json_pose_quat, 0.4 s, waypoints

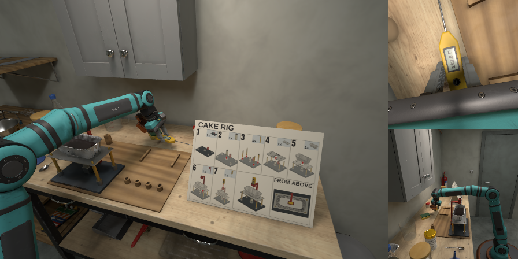R 750 -291 62, 7 -34 -94, -95 27 -17, 32. Base. Camera -114 -593 611, 86 14 -49, 14 -99 -5
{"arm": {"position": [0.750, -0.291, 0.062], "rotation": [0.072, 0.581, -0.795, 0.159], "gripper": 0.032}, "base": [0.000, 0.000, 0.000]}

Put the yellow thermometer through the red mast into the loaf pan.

{"arm": {"position": [0.686, -0.218, 0.165], "rotation": [-0.096, 0.428, -0.872, 0.217], "gripper": 0.025}}
